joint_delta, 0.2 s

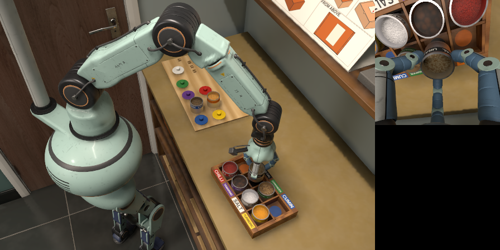R joints 68 46 92 6 40 -88, 204 -511 100, 0 0 -100, 96 28 0, 48, tips 0 -32 146, 28 16 146, -27 16 146. Torso joints 322. Base. Camera -448 -759 1090, 51 42 -75, 60 -80 -4

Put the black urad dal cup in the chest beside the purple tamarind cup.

R498501500496498505485t500515495i480489492m519489492 B500500500
